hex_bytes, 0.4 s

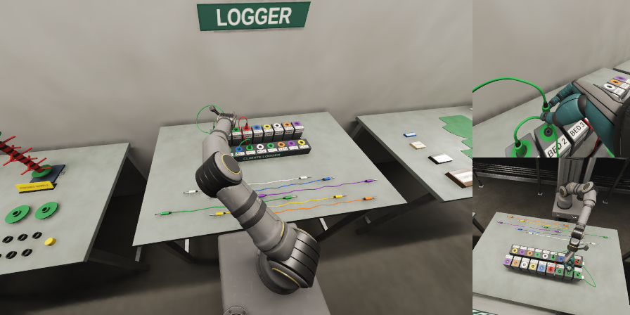R -59 522 689, -49 71 51, 73 0 69, 2, tips 13 30 105, 13 51 106, 5 37 54. Base. Camera 1546, 0 77 64, 100 0 0

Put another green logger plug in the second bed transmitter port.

77A7F7892800800800FFF80080080080D7F77F6801800811800800800
